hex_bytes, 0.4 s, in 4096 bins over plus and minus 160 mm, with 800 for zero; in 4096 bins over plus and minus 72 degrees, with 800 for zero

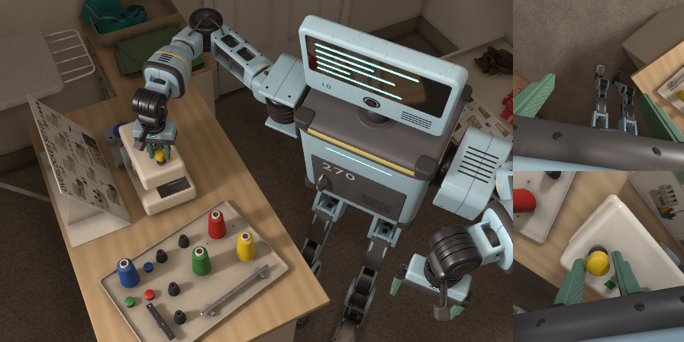R -268 1192 982, -1 100 0, -100 -1 10, 36. L 352 1024 459, -1 100 0, -90 -1 43, 110. Base. Camera 1430, 1 79 61, 100 -1 0

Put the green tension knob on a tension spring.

98C8296B37FF8037B9AB8800800800800800800000800800800
